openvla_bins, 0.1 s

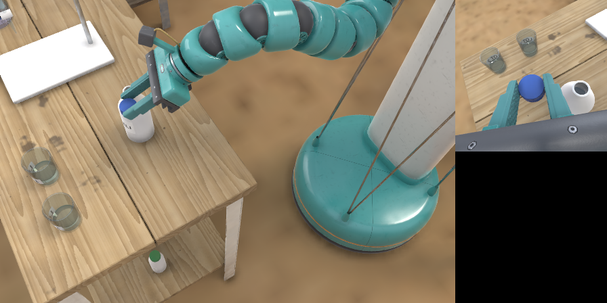R -181 -88 822, -78 45 44, -22 -85 48, 32. Camera 866, 2 -50 -87

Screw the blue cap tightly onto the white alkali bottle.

127 121 131 126 128 128 52
